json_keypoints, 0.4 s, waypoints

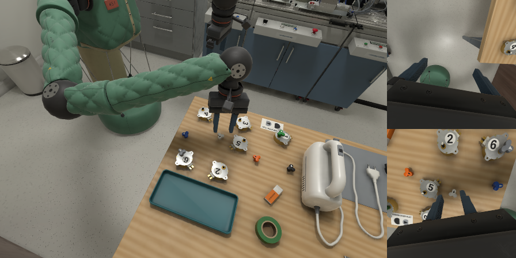R 932 -381 58, 13 -22 -97, -86 -51 0, 40. L 767 -124 125, 0 0 -100, 0 -100 0, 110. Camera 1015 -765 560, -26 53 -81, 86 50 5
{"right": {"points": [915.7, -354.3, 173.6, 957.5, -365.9, 57.8, 906.0, -396.8, 57.8]}, "left": {"points": [767.3, -124.1, 244.7, 767.2, -188.8, 124.6, 767.1, -58.8, 124.9]}}

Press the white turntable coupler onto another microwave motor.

{"right": {"points": [915.5, -355.2, 162.6, 957.5, -366.9, 46.8, 905.9, -397.7, 46.8]}, "left": {"points": [767.2, -123.6, 244.4, 767.1, -188.4, 124.4, 767.1, -58.4, 124.5]}}
